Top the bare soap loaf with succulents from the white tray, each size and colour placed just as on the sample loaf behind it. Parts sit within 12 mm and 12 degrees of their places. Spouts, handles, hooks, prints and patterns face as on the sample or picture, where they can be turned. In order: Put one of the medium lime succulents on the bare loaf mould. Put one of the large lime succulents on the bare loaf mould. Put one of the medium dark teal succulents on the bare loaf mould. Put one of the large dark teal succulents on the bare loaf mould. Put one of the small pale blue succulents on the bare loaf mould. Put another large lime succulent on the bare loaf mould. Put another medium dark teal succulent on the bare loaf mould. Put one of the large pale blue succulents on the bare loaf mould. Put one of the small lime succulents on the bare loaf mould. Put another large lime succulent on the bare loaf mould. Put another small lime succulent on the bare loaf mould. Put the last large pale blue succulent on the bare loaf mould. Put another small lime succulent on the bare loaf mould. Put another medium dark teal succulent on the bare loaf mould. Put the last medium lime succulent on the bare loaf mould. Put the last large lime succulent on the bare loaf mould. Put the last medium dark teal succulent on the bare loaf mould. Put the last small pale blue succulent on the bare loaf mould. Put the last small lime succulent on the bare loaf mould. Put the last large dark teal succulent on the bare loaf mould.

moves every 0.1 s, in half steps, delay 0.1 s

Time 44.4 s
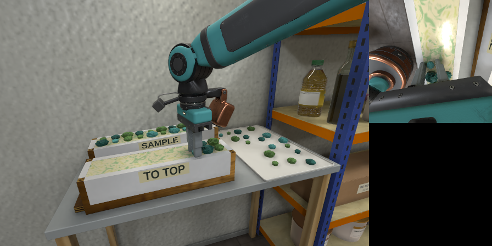C519 R504560362500600500461500592026

R504472500
R508452501
R516444504500498500523
R531452513500494500500
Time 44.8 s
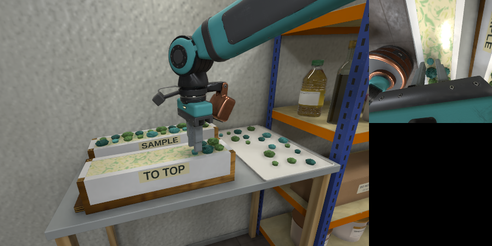C519 R504555362500600500461500592028

R553468523500490500500
R580488536500486500500
R602500545500482500500
R615506552500478500500
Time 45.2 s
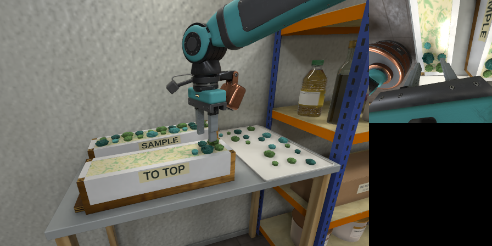C519 R515550367500600500455500589049

R620514552500478500500
R616528551500478500500
R614544548501480498500
R610558548501480498500
